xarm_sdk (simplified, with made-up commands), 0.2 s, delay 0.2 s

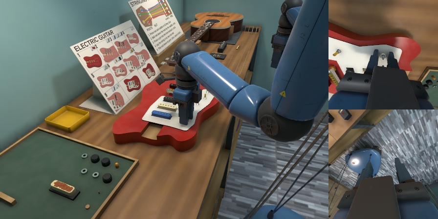R 355 -386 114, 1 0 -100, -5 -100 0, 60. L 428 138 65, 0 0 -100, -24 97 0, 27. Base. Camera 8 630 529, 61 -57 -55, -70 -71 -4
right.set_servo_cartesian([355.3, -385.8, 114.2, -180.0, -0.3, -3.0])
right.set_gripper_position(544)
left.set_servo_cartesian([428.2, 138.3, 64.7, 179.8, 0.1, -166.4])
left.set_gripper_position(244)
base.move(0.0, 0.0, 0.0)

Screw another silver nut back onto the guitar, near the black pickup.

right.set_servo_cartesian([355.5, -385.8, 114.2, -180.0, -0.3, -3.0])
left.set_servo_cartesian([428.5, 139.4, 89.6, 179.8, 0.1, -166.3])
base.move(0.0, -0.1, 0.0)
